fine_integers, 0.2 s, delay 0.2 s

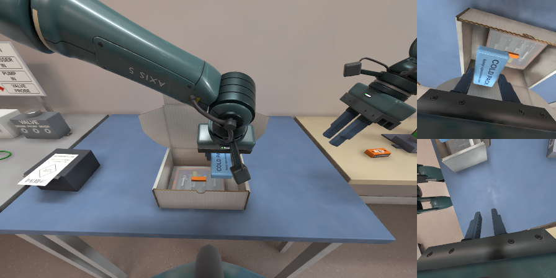R 419 -311 1027, 4 36 -93, 99 -12 0, 23. L 405 -34 976, 42 0 -91, 2 100 1, 54. Base. Head 0 37. Camera 116 0 1251, 80 0 -60, 0 -100 0
41912,-31130,102677,-21437,-18968,-4050,2306,40502,-3361,97551,339,27033,74,5450,0,0,0,9,6493

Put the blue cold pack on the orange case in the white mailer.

41908,-31133,102698,-21434,-18962,-4054,2306,40509,-3500,96536,358,27024,35,5162,5,10,2,9,6493
